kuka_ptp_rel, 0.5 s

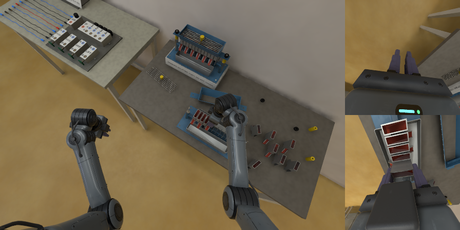R joints 17 -4 -3 78 -28 -96 -34, 520 -160 182, 0 0 -100, 91 -41 0, 54. L joints -3 -10 32 110 -27 -105 -96, 361 370 206, 0 0 -100, 100 0 0, 17. Torso joints 659. Base. Camera 215 9 966, 36 6 -93, 16 -99 0

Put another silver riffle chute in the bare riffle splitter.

R: PTP_REL {A1 0.02, A2 0.42, A3 -0.65, A4 -1.09, A5 0.24, A6 1.22, A7 0.30}
R: GRIP(48.7)
